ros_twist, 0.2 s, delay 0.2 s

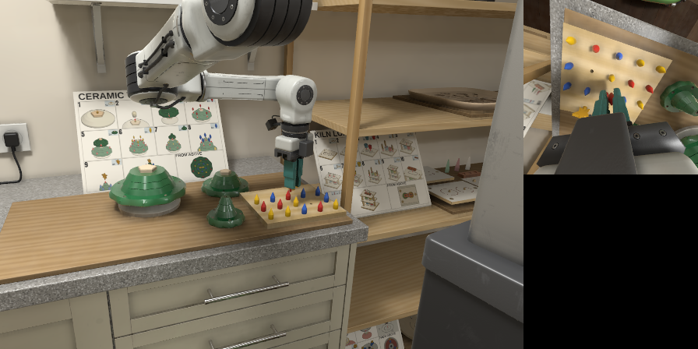R 626 -293 85, 1 -1 -100, -30 95 -1, 12. Base. Camera -157 291 450, 80 -50 -34, -52 -85 2

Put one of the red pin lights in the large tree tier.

twist: {linear: {x: 0.097, y: 0.217, z: 0.036}, angular: {x: -0.02, y: -0.01, z: -0.08}}
gripper: {position: 0.010}
cmd_vel: {linear: {x: 0.000, y: 0.000}, angular: {z: 0.00}}
